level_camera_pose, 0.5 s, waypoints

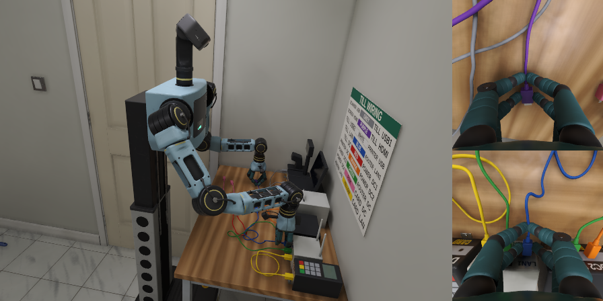R 262 751 832, 1 100 -1, 10 1 99, 0, tips 19 -4 131, 19 5 131, -19 13 131, -19 -14 130. L 214 782 1325, 0 100 0, -99 0 -11, 0, tips 19 4 129, 19 -10 129, -19 -16 129, -19 15 129. Base. Camera 798, 2 41 91, 100 -6 0
R566688458501600499510501599000t500500500i500500500m500500500r500500500 L553696581500600500401500489000t500500500i500500500m500500500r500500500 B500500500

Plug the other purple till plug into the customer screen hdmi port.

R567687458502600499510500599000t500530478i500460467m500459470r500540471 L554690581504600501401504490000t500496498i500506498m500516493r500485494
